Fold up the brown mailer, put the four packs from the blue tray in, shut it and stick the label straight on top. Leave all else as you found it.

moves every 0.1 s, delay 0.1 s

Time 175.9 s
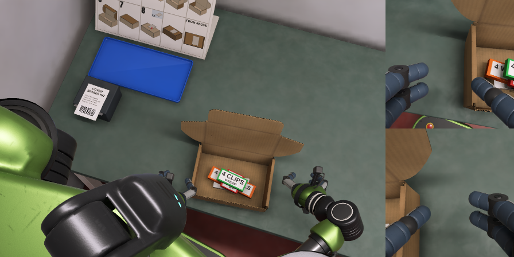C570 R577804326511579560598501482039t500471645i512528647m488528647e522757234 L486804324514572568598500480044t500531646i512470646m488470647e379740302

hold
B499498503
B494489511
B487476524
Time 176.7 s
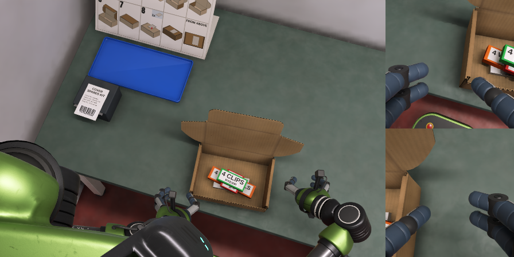C570 R578804321502579561600501496039t500471645i512528647m488528647e537757223 L488804306504572569600500494044t500531646i512470646m488470647e386740271

B473449552
B476456546
B481465537
B488477525
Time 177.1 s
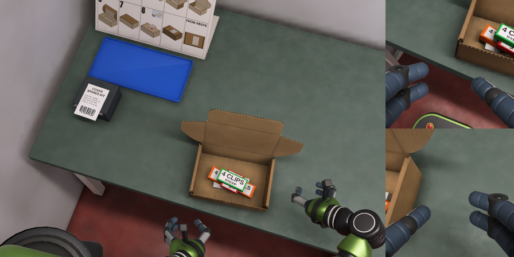C570 R581804316493579561600501510039t500471645i512528647m488528647e553757214 L494803289494572569600501508044t500531646i512470646m488470647e397740240

B495490511
hold
hold
hold
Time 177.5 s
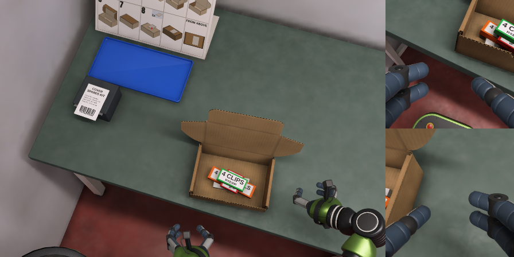C570 R580804317492579561599501512039t500471645i512528647m488528647e555757213 L494804288493572569600500510044t500531646i512470646m488470647e398739236

hold
hold
hold
hold
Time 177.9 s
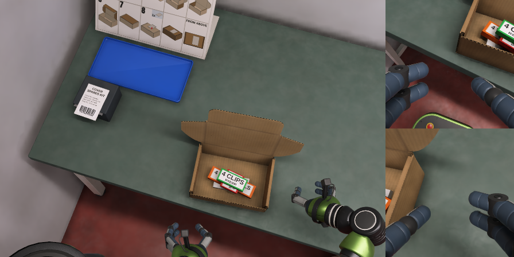C570 R581804317492579561599501512039t500471645i512528647m488528647e555757213 L494804288493572569600500510044t500531646i512470646m488470647e398740236

hold
hold
R481506502500505499500t500499500i500501500 L505494509495485489500t500502500i500498500m500497500
R464512503500511497500t500498500m500501500 L511488517490470477500t500504500i500496500m500495500
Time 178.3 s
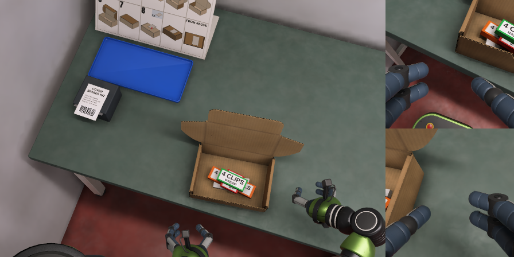C570 R580805317493579561599500510040t500471645i512528647m488528647e555757212 L494804289493573568599498513045t500532646i512470646m488470647e399740236

R449516497503516498500i500501500 L515482524486459468500t500504500i500496500
R445515489507519499500i500502500m500502500 L515481526486455464500t500504500i500496500m500496500
R444515482509519500500 L515481528486455463500t500504500i500496500m500496500
R447515481510517500500i500501500 L515481529487454463500t500504500i500496500m500496500
